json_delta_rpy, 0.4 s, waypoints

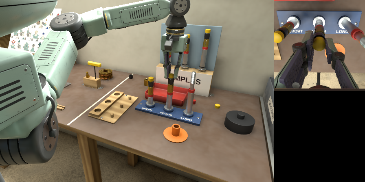R 755 -140 945, 0 0 -100, 1 -100 0, 20. Base. Camera 66 -329 1236, 79 39 -47, 44 -90 -1

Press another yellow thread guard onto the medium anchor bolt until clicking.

{"arm": {"position": {"x": 0.2, "y": -0.2, "z": 0.1}, "rotation": {"roll": 0.1, "pitch": 0.2, "yaw": 0.0}, "grip": 0.35}, "base": {"forward": -0.1, "left": 0.0, "turn_left": 0.0}}
